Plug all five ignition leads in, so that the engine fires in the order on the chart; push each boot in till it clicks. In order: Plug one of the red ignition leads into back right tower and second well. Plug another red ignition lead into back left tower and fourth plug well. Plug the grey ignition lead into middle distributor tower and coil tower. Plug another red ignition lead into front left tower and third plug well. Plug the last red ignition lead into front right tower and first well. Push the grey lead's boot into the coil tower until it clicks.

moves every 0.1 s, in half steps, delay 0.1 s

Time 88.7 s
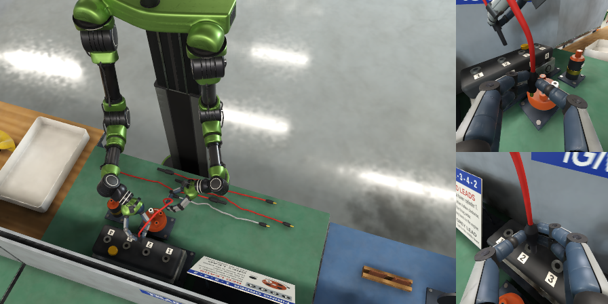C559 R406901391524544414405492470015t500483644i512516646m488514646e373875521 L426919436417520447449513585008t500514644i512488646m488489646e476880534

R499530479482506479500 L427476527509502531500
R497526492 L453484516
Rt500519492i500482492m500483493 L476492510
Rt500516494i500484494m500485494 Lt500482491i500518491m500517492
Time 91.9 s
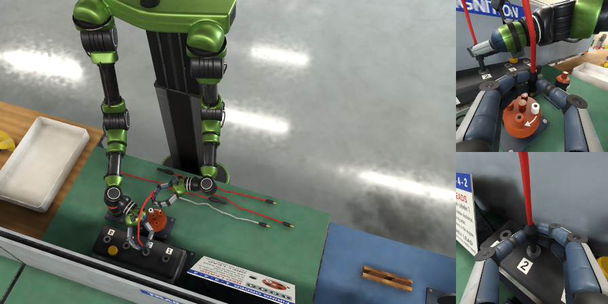C559 R407914389525539411404500473015t500483644i512516646m488514646e373874518 L416915439415510449449503586009t500515644i512488646m488489646e477880535

R501534502
R499536504
R499536504
R500544506t500520492i500482492m500483493
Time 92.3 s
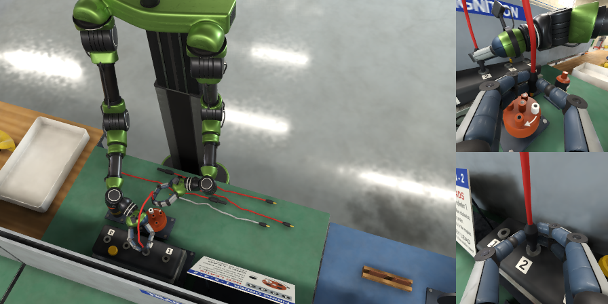C559 R407918389525538411404499473015t500483644i512516646m488514646e373873516 L416915440415510449449503586009t500515644i512488646m488489646e477880534

R501540502t500522490i500480491m500481491
R499546504t500525488i500478489m500479490
R499544503t500526487i500479491m500480491
R499540503
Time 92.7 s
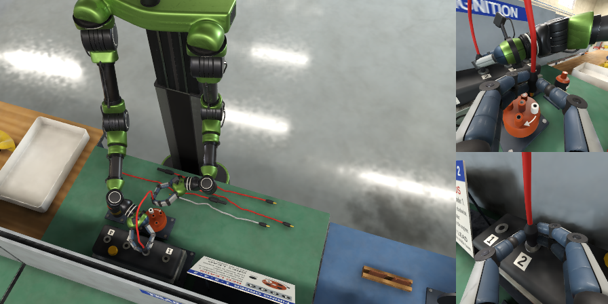C559 R407922389525538411404499473015t500483644i512515646m488514646e373873515 L416915440415510449449503586009t500515644i512488646m488489646e477880534

hold
R499524504
hold
Li500515494
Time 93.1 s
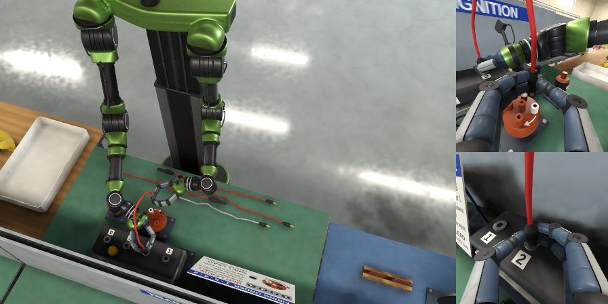C559 R407924389525537411404499473014t500483644i512516646m488514646e373872513 L416915440415510448449503586009t500515644i512488646m488489646e477880534

hold
hold
R499512504
R499502504
R499498504
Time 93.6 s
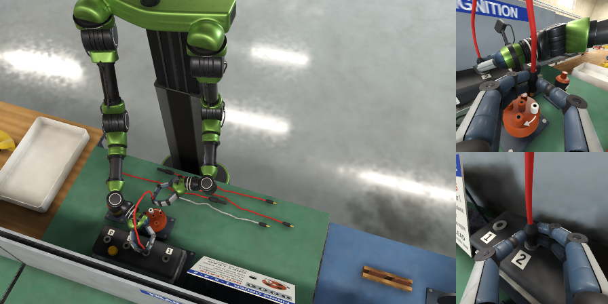C559 R407924389525537411404499473014t500483644i512516646m488514646e373872514 L416915440415510448449503586009t500515644i512488646m488489646e477880534

R499494503
hold
hold
hold
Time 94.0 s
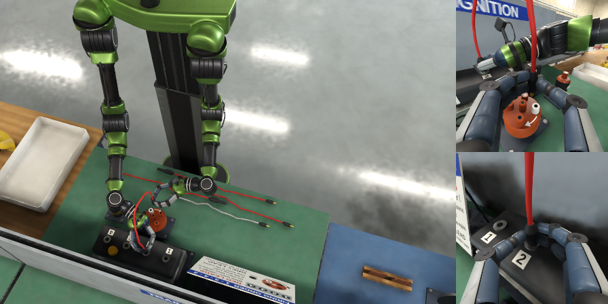C559 R407924389525539411404500473014t500483644i512516646m488514646e373873515 L416916439415511449449503586009t500515644i512488646m488489646e477880534

Rt500521490i500483493m500484493
hold
Rt500523489i500481492m500482492
Rt500512495i500490496m500490496
Rt500501500i500499500m500499500
Rt500499500i500501500m500501500
Rt500498500i500503500m500503500
R501496502t500497500i500504500m500504500
Rt500495500i500506500m500507500
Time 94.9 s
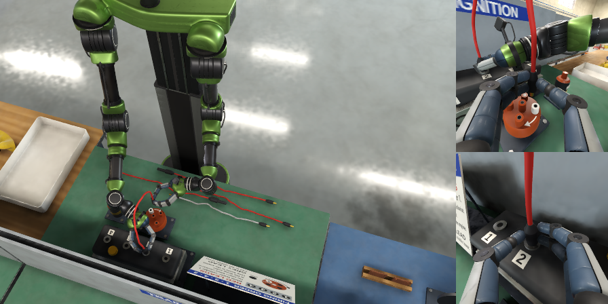C559 R407924389525539411404500473020t500480644i512518646m488517646e373873515 L416915439415510449449503586009t500515644i512488646m488489646e477880535

Rt500493500m500507500
Rt500496501i500504500
hold
hold
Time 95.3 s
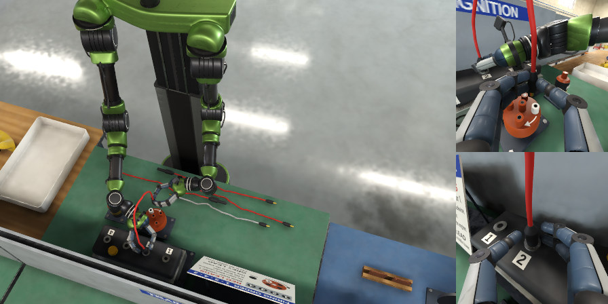C559 R407924389525539411404500473033t500474645i512524646m488524646e373873515 L416915439415510449449503586009t500515644i512488646m488489646e477880535

R495494516
R488482540503498501500
R471472563506490506500
R449464579513482514500
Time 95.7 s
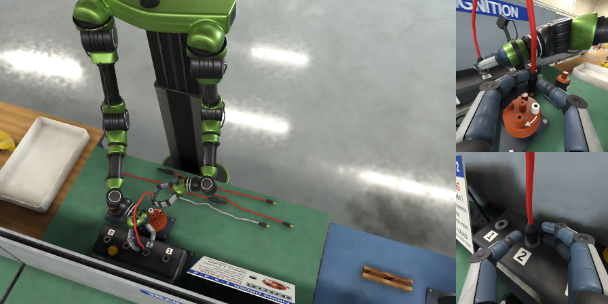C559 R407922392525540412404499472033t500474645i512524647m488524646e373874517 L416915439415510449449503586009t500515644i512488646m488489646e477880535

R431464587520478523500
R423468596524478532500
R427474608523482536500 L497500497
R437478619522486539500 L496504489
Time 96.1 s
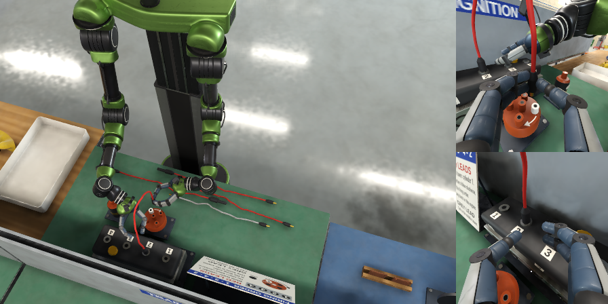C559 R397917406529551419408491461033t500474645i512524647m488524646e370878528 L416915440415510449449503586009t500515644i512488646m488489646e477880534

R449482630518490540500 L489506481
R460486636515494543500 L481508475
R472490641513496544500 L471510470
R485494641514496546500 L460512465
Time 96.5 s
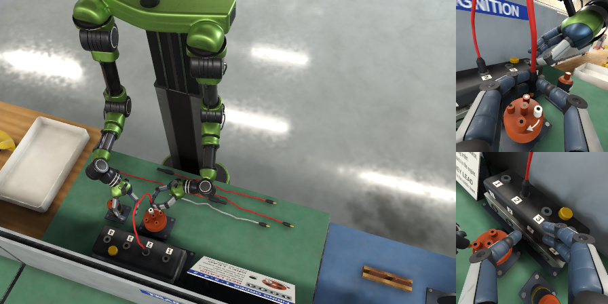C559 R387914429519565427415473454033t500474645i512524647m488524646e371881547 L414917435415510449449503586009t500515644i512488646m488489646e478881530

R493496638514496546500 L458518464
R498498634516494545500 L457526466500498500500
R499500619514494542500 L466536474
R502500597513496531500 L475544483t500481491m500516492
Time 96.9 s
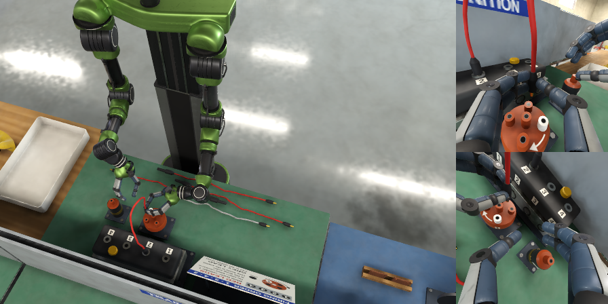C559 R386914450503574432426457449033t500474645i512524647m488524646e372881563 L407921430415510448448503585009t500515644i512488646m488489646e477881522

R502500567509496520500 L487540492t500483492i500514494m500515493
R500500538506498511500 L495528498
Lm500514493
hold
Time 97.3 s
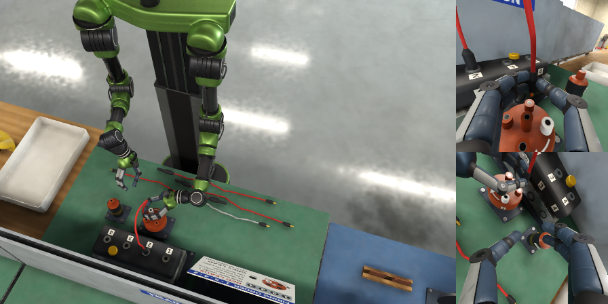C559 R386914458498576435430452446033t500474645i512524647m488524646e371880569 L405926428415510448448503585009t500515644i512488646m488489646e476881519

L499500503
hold
hold
L501506502501502497500
L502514499502502495500
